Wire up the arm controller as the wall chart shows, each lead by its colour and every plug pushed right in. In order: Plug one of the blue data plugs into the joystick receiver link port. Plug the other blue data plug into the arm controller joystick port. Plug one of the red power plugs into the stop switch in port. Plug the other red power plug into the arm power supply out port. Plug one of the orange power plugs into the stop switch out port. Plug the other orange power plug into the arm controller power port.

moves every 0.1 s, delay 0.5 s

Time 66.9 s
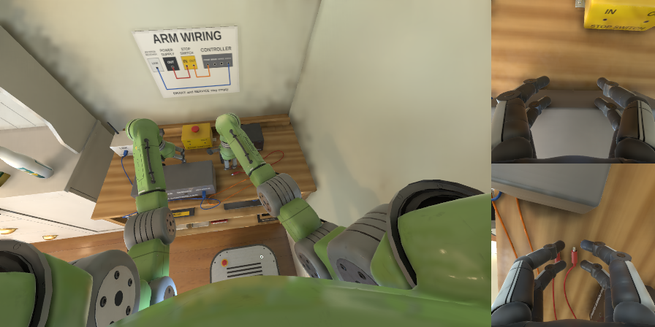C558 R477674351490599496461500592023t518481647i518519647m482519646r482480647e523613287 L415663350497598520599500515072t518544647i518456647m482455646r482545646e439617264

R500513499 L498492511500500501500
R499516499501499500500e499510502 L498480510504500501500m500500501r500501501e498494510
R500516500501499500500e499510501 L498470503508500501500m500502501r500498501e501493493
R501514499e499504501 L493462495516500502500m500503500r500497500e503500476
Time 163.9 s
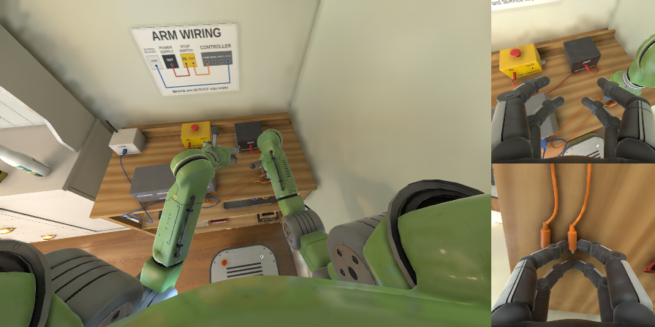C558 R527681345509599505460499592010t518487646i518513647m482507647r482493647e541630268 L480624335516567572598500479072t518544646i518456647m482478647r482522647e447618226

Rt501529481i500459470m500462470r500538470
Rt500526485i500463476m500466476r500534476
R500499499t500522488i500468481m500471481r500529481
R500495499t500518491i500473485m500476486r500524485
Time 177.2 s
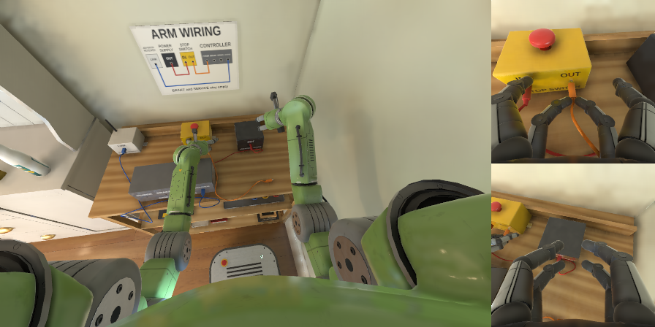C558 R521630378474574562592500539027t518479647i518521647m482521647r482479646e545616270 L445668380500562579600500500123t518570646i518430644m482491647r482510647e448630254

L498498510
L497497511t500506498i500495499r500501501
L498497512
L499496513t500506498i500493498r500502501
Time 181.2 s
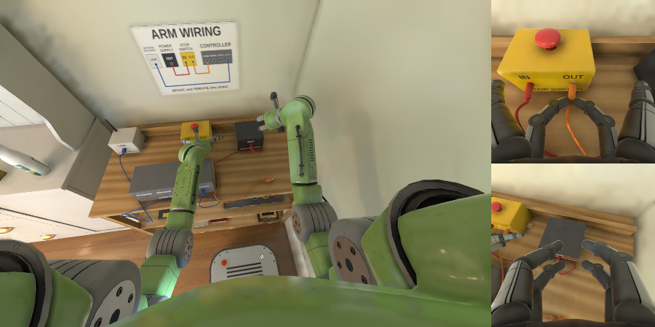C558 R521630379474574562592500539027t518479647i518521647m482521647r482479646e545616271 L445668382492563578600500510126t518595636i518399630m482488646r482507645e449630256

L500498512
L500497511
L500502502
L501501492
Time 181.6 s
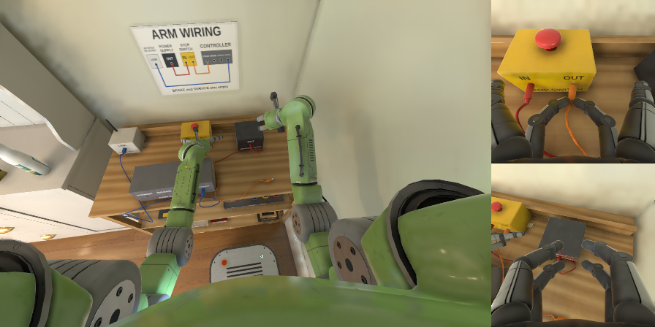C558 R521630379474574562592500539027t518479647i518521647m482521647r482479646e545616271 L445668383492563577600500510126t519595636i518399630m482488646r482507644e449629258

L501501488
L501499489
L501500493
Lm500501500
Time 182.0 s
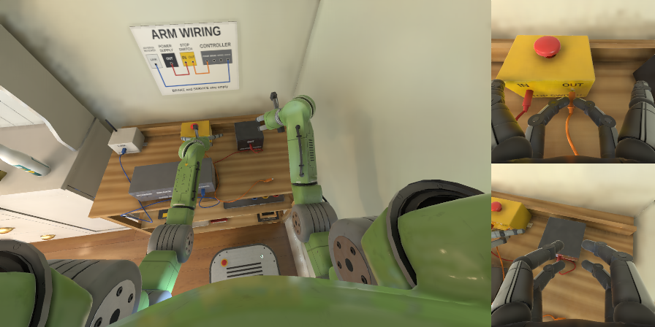C558 R521630379474574562592500539027t518479647i518521647m482521647r482479646e545616271 L445667385492562578600500510126t519595636i518399630m482488646r482508644e449629259

R500500500 L500500500m500501500
hold
hold
hold
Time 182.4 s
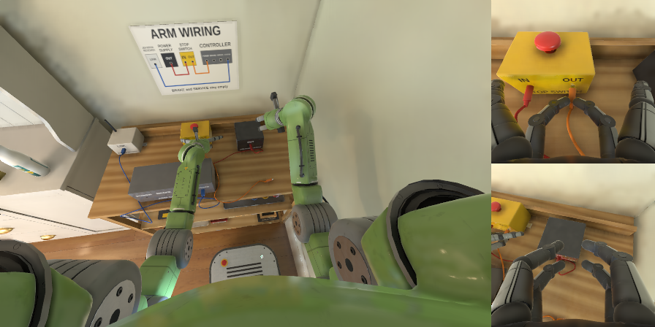C558 R521630378474574562592500539027t518479647i518521647m482521647r482479646e545616270 L445667381492561578600500510126t519595636i518399630m482488646r482507644e449630255

L500498500
L500497500
L500496500
L500497500m500501500
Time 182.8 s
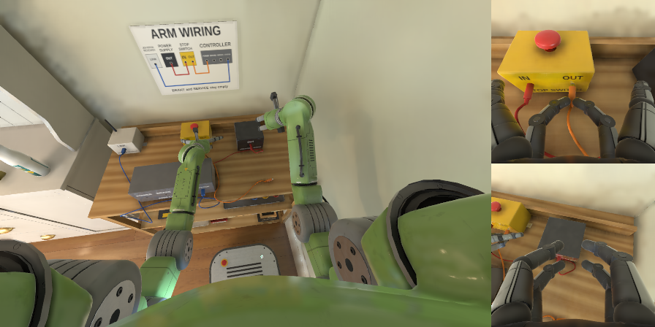C558 R521630378474574562592500539027t518479647i518521647m482521647r482479646e545616270 L445667381492562578600500510126t519595636i518399630m482489646r482507644e449630254

L500497500i500499499
L500496500
hold
Li500500501
hold
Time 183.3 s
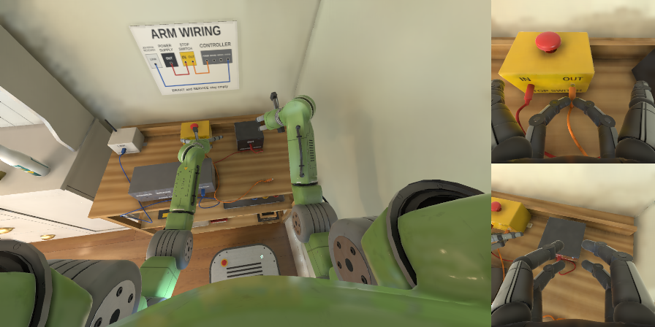C558 R521630378474574562592500539027t518479647i518521647m482521647r482479646e545616270 L445667381492562578600500510126t518595636i518399630m482489646r482507644e449630254

Li500500501
Li500499500m500495500r500508502
hold
Li500498498m500494500
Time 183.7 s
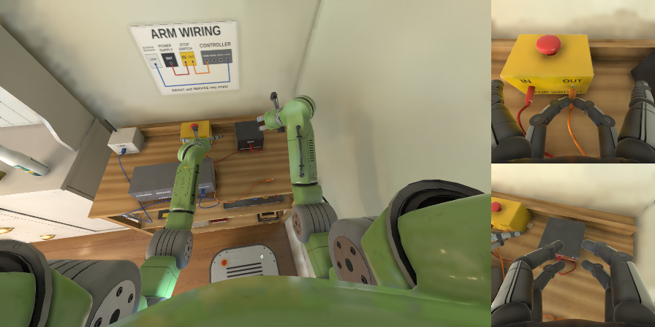C558 R521630378474574562592500539027t518479647i518521647m482521647r482479646e545616270 L445666381492562578600500510126t519595636i518399629m482490646r482507644e449629255

Li500497496m500494500r500507501
Li500497497r500506501
Li500497497
hold
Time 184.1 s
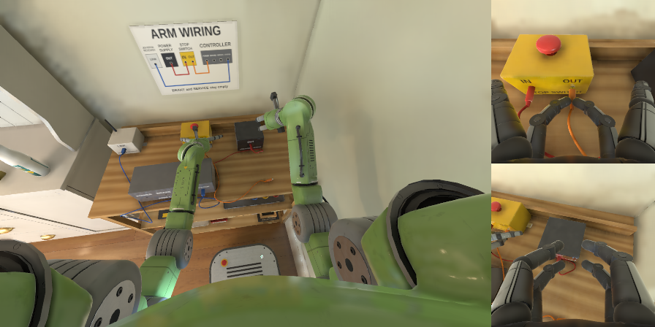C558 R521630378474574562592500539027t518479647i518521647m482521647r482479646e545616270 L445666381492562578600500510126t519595636i518397629m482489646r482508644e449629255

hold
Li500497497
hold
hold
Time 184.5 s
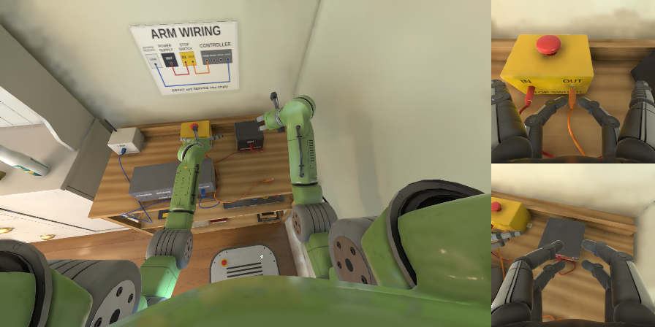C558 R521630378474574562592500539027t518479647i518521647m482521647r482479646e545616270 L445666381492562578600500510126t519595636i518398629m482482646r482517646e449629255

L500502496502499500500
L500505493504499500500t500499500
L500508492504499500500
L500508494503499500500
L500506496
L500503499t500499501
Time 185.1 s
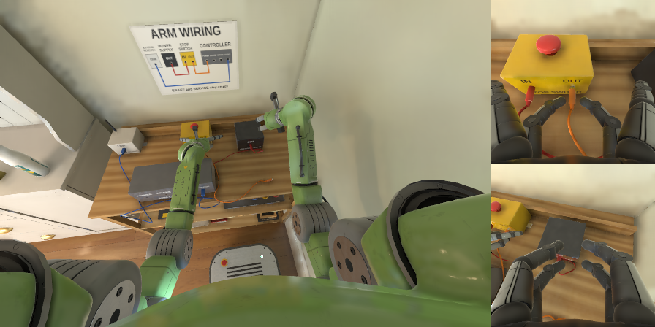C558 R521630378474574562592500539027t518479647i518521647m482521647r482479646e545616270 L445666381492561579600500510126t519595636i518396628m482481646r482519647e449629255

hold
hold
Lt500501500
hold
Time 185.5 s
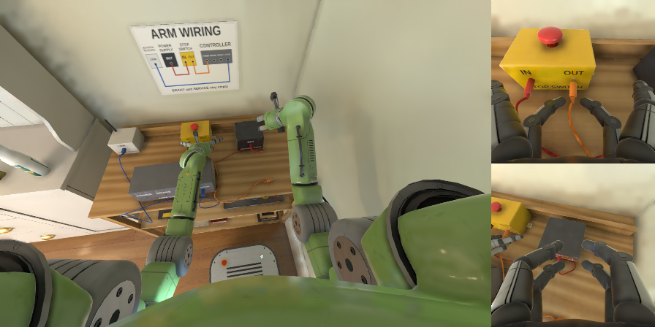C558 R521630378474574562592500539027t518479647i518521647m482521647r482479646e545616270 L445669379491558581599500511126t518594636i518396628m482481646r482519647e449631251

Lt500501499m500504501r500495501
hold
Lm500504501
Lm500505500r500494499
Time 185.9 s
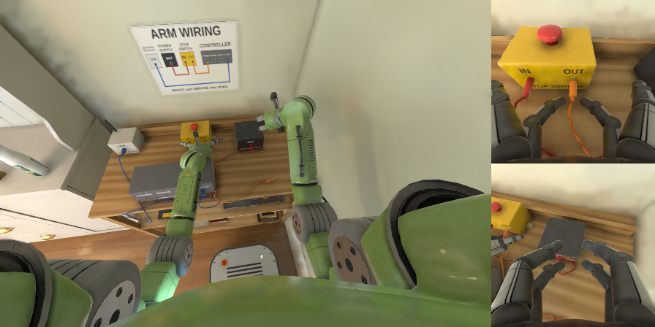C558 R521630378474574562592500539027t518479647i518521647m482521647r482479646e545616270 L445670379491558581599500511126t518593637i518396628m482481646r482519647e449632251

Lm500506500r500493499
Lm500506499
Lm500505499
hold
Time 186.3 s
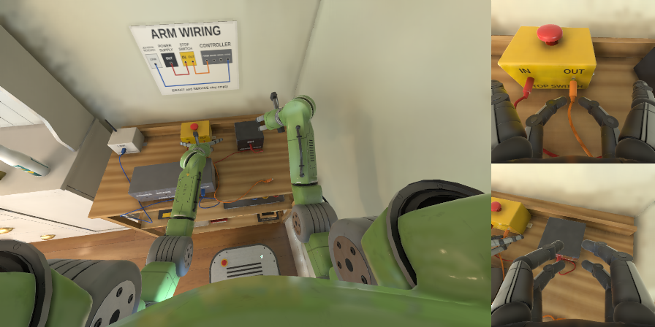C558 R521630378474574562592500539027t518479647i518521647m482521647r482479646e545616270 L445670379491558581599500511126t518594636i518396628m482483647r482516648e449632251

Lm500506499r500496499
Lm500507498r500495498
Lm500508498r500493497
Lm500508497r500492496
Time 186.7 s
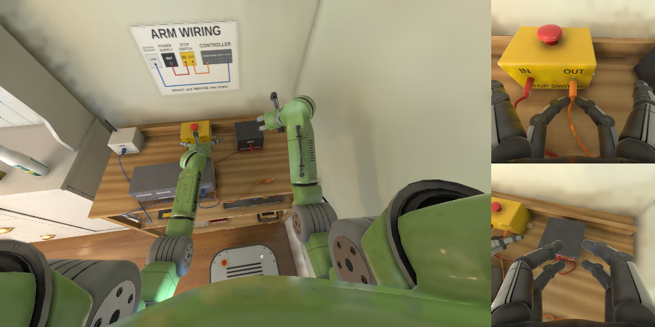C558 R521630378474574562592500539027t518479647i518521647m482521647r482479646e545616270 L445670379491558581599500511126t518594636i518396628m482489647r482510647e449632251

Lm500509496r500491496
Lr500490496
L500498500498499500500
L500496501494499499500
L500495502492499499500
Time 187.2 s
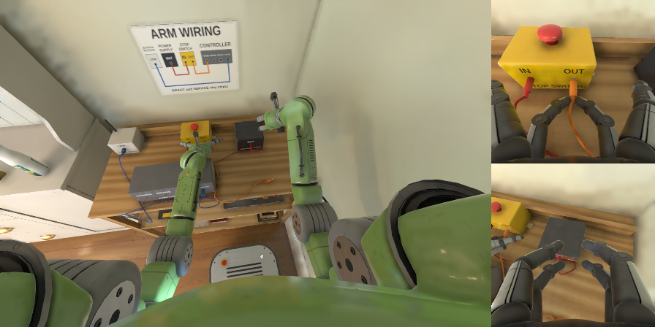C558 R521630378474574562592500539027t518479647i518521647m482521647r482479646e545616270 L445670379491558581599500511126t518594636i518396628m482491647r482509647e449632251

L500495502493499499500
L501496503496500499500
L500497503
L499498503500500500500
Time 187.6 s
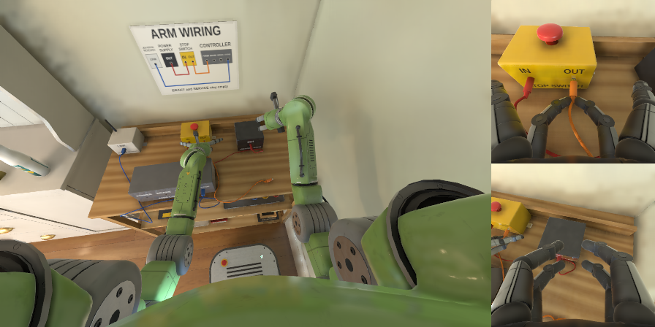C558 R521630378474574562592500539027t518479647i518521647m482521647r482479646e545616270 L445670379490560579599500512126t518594636i518396628m482491647r482509647e450631251

L499498504
Lm500501500r500498500
hold
hold
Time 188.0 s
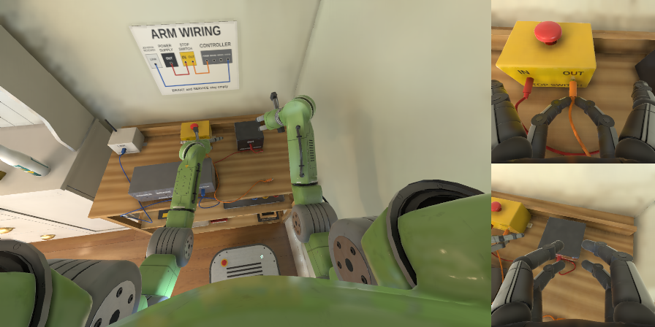C558 R521630378474574562592500539027t518479647i518521647m482521647r482479646e545616270 L445669380491567574599499513126t518594636i518396628m482491647r482509647e450628256

L499499503r500497499
L499498504
L499497505
L500497506
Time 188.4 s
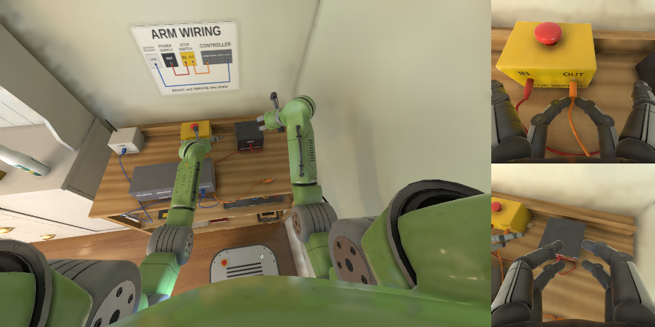C558 R521630378474574562592500539027t518479647i518521647m482521647r482479646e545616270 L445668381491567573599499513126t518594636i518396628m482491647r482509647e449628258

L500498507
L500498507
L499497508
L498497509
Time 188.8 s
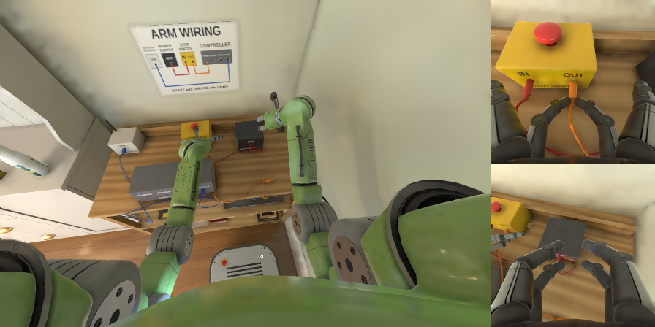C558 R521630378474574562592500539027t518479647i518521647m482521647r482479646e545616270 L445669381491568573599500513126t518594636i518396628m482491647r482509647e449628258

L498496509
L499497508
L499495508
L499495509
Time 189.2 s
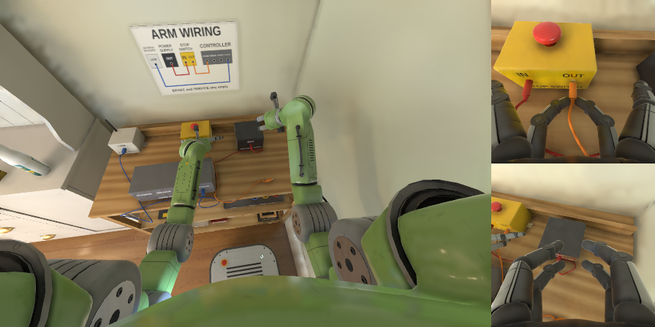C558 R521630378474574562592500539027t518479647i518521647m482521647r482479646e545616271 L445669382491568573599500513126t518594636i518396628m482490647r482509647e449628259

hold
L499495508
L499496505
L500496501
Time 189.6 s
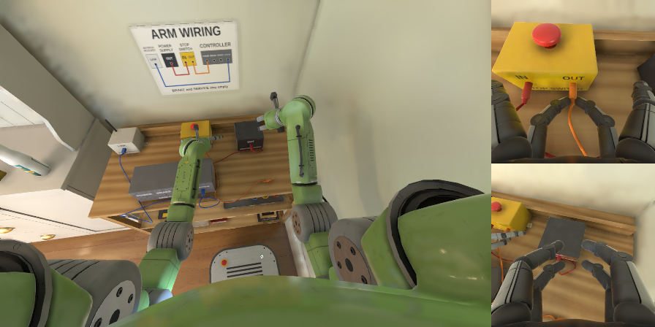C558 R521630378474574562592500539027t518479647i518521647m482521647r482479646e544616270 L445669383491568573599500513126t518594636i518396628m482490647r482509647e449628260

L500496498
L501497496
hold
Lm500503499r500497499
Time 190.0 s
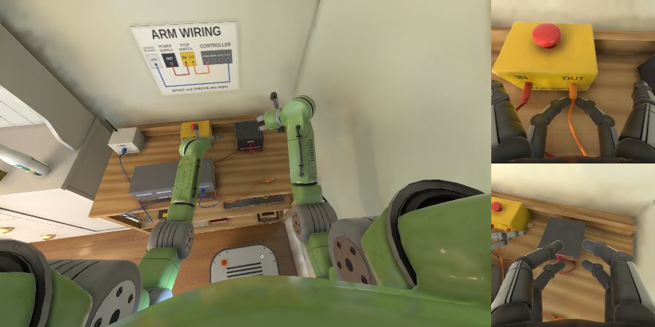C558 R521630379474574562592500539027t518479647i518521647m482521647r482479646e544616271 L445669383491568572599500513126t518594636i518396628m482491647r482510647e449627261

L500498498r500498499
hold
R501499498500499499500t500502500i500498500m500498500r500502500 Lt500481510i500526517m500503499
R504501496499494494500t500506498i500491497m500491497r500508498 Lt500471511i500539519r500498499
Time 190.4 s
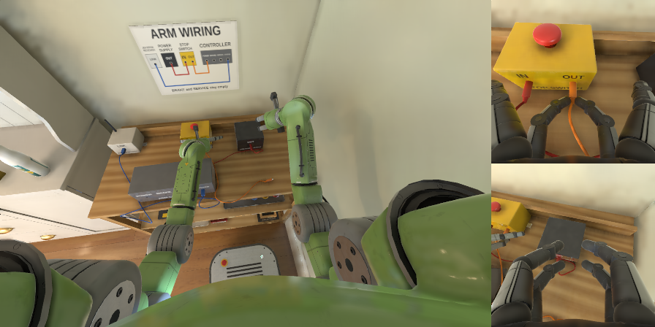C558 R521630378474574561592500539027t518479647i518521647m482521647r482479646e545616269 L445669381491567573599499513126t518594636i518396628m482490647r482510647e450628258

R507502493497489487500t500502500i500498500m500498500r500501500 Lt500471508i500538515
R511503490496483482500r500500501 Lt500479502
R513505488494479479500i500503501r500498501 L500498498t500484500i500509499
R514505488493477478500 L500495497t500484500i500508499m500502499
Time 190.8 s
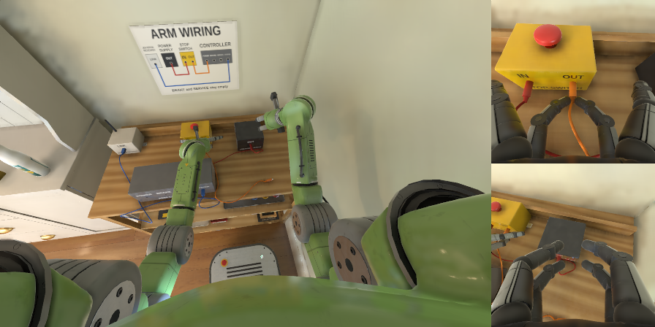C558 R521630378474574562592500539027t518479647i518521647m482521647r482479646e545616269 L445668381491567574599499513126t518594636i518396628m482490648r482510647e450628257

R514504488493476479500 L500490495i500511500
R514505487492476480500 L501483492t500492500i500512500
R514505487491475481500 L501476490t500499500i500506500m500503499
R513505487490474483500 L502470490499500500500t500494500i500512500m500466498r500532500
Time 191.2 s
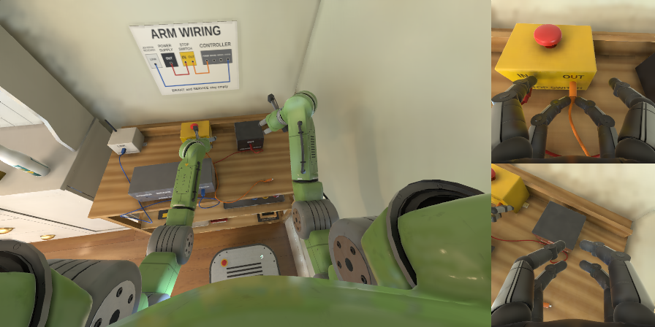C558 R525632375478582553581484557021t518481647i518518647m482518647r482481646e545614271 L445668381491567574599499513106t518560646i518438647m482490648r482510647e450628257

R514505488490474484500 L502466489t500499500i500506500m500463499r500536500
R514505489489474485500 L507465480497500500500t500499500i500504500m500469499
R514505488488474486500e499497515 L513468469494499499500
R514505488487473488500e499498515 L521479459493499499500m500496500
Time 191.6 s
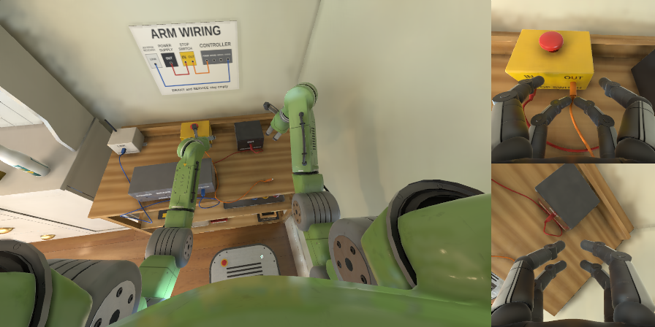C558 R531635369489592538548472583022t518481647i518519647m482519647r482481647e544611275 L445663379491567574599499513080t518546646i518449647m482491647r482508646e450627255

R513505488487474490500 L526493452492499499500e502498473
R510504490489479492500e499496506 L528500449492499499500e500500470
R507504493492486495500e499495505 L528502449492499499500e500501484
R503501497496493497500 L528503449493500499500
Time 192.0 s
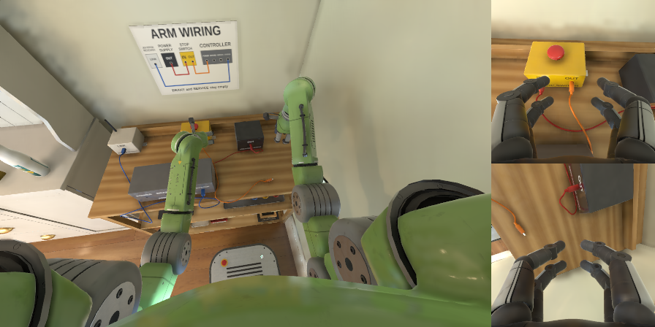C558 R538637364499598521506479598022t518481647i518519647m482519647r482481647e544607280 L447649372491569572599500513072t518544646i518456647m482458646r482541647e450624252

R501500498 L527508451493500499500
L521510462494499499500
R500499499500500500500 L514511474495499499500
L507508487
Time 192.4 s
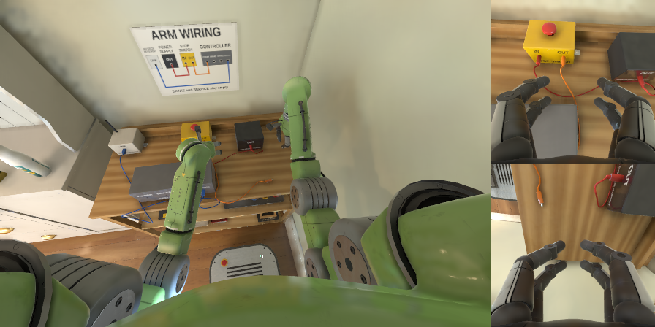C558 R543641360508599507472496596022t518481647i518519647m482519647r482481647e544607284 L457647354491575566599500514072t518544646i518456647m482456647r482544647e450623240

hold
hold
hold
hold
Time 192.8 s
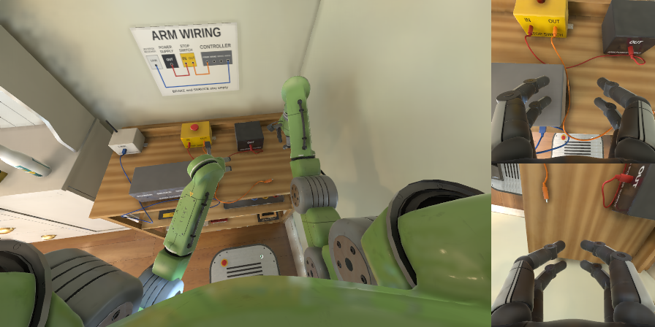C558 R544641359510599503466500594022t518481647i518519647m482519647r482481647e544606285 L468650334491581558599500516072t518544646i518456647m482456647r482544647e448623230

hold
R499499498
R499499498
hold
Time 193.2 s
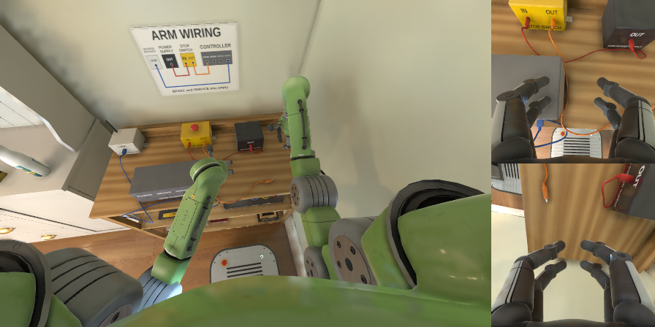C558 R544641359510599503466500594022t518481647i518519647m482519647r482481647e544606285 L469652332491582557599500516072t518544646i518456647m482456647r482544647e447623228

hold
B499503500
B494511500
B488524500
B481536500
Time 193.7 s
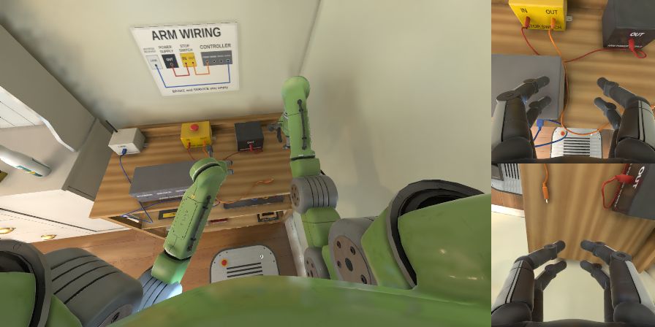C558 R544641359510599503466500594022t518481647i518519647m482519647r482481647e544606285 L469652332491582556599500516072t518544646i518456647m482456647r482544647e447623228

B477545500
B473551500
B472555499
L501500500 B472554499
